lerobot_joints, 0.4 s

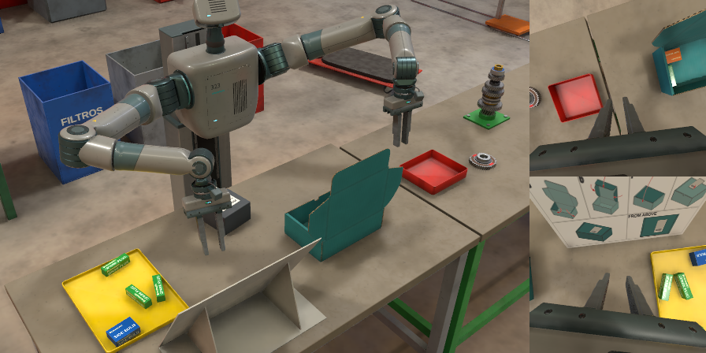R joints 107 62 -108 116 -99 78 -110, 592 -379 123, 25 -6 -96, -27 -96 -1, 38. L joints 125 53 -121 101 106 -79 34, 611 365 209, 10 -1 -100, -13 -99 0, 24. Torso joints 634. Base. Camera 1700 -1024 1266, -66 49 -57, 60 80 -1
{"right_j1.pos": 107.0, "right_j2.pos": 62.5, "right_j3.pos": -108.0, "right_j4.pos": 115.7, "right_j5.pos": -98.6, "right_j6.pos": 78.0, "right_j7.pos": -110.2, "right_grip.pos": 30, "left_j1.pos": 124.6, "left_j2.pos": 53.4, "left_j3.pos": -121.4, "left_j4.pos": 101.4, "left_j5.pos": 105.5, "left_j6.pos": -79.3, "left_j7.pos": 34.2, "left_grip.pos": 19, "t1.pos": 634.4, "forward.pos": 0.0, "left.pos": 0.0, "turn_left.pos": 0.0}

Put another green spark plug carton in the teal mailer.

{"right_j1.pos": 108.4, "right_j2.pos": 77.5, "right_j3.pos": -109.4, "right_j4.pos": 109.4, "right_j5.pos": -98.9, "right_j6.pos": 78.1, "right_j7.pos": -127.2, "right_grip.pos": 30, "left_j1.pos": 124.5, "left_j2.pos": 53.3, "left_j3.pos": -121.5, "left_j4.pos": 101.4, "left_j5.pos": 105.4, "left_j6.pos": -79.2, "left_j7.pos": 34.3, "left_grip.pos": 19, "t1.pos": 635.4, "forward.pos": 0.0, "left.pos": 0.2, "turn_left.pos": 0.0}
